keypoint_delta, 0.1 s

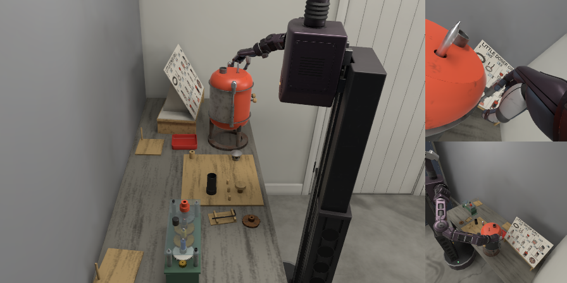R 142 629 1716, -33 94 8, -91 -34 22, 28, tips 12 11 105, 13 66 105, 6 36 62, -8 34 55, -18 33 50. Base. Camera 983, 1 52 85, 100 -3 0

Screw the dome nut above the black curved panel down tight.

R495499496503503499495499501t500500500i500504500m500500500r500500500l500500500 B500500500
